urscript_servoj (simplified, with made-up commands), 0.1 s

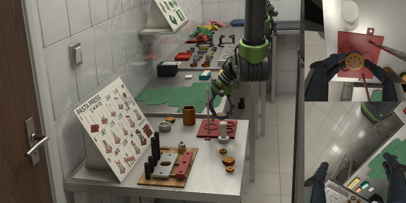R joints 85 11 115 -29 -96 -141, 65 -680 1109, 0 0 -100, 70 71 0, 126, tips 0 -75 146, 12 74 147, -12 74 147. L joints -79 4 80 -42 -80 -94, 237 -171 868, 4 2 -100, 100 3 4, 38, tips 0 27 144, 12 -28 146, -12 -27 146. Torso joints 787. Base. Camera 37 1556 1522, 26 -91 -32, -96 -26 -7
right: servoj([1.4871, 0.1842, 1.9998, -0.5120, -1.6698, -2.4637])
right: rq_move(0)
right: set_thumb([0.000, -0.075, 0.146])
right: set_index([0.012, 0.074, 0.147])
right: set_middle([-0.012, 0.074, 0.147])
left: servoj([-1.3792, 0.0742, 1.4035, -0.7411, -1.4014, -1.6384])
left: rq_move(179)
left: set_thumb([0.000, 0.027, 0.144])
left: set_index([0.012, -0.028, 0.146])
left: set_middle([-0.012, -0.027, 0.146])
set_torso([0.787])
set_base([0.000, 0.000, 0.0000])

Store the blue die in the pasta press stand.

right: servoj([1.4872, 0.1847, 1.9982, -0.5119, -1.6690, -2.4632])
left: servoj([-1.4165, 0.0358, 1.3497, -0.7179, -1.2454, -1.6764])
left: rq_move(209)
left: set_thumb([0.000, 0.007, 0.138])
left: set_index([0.012, -0.010, 0.141])
left: set_middle([-0.012, -0.010, 0.142])
set_base([0.000, 0.000, -0.0002])
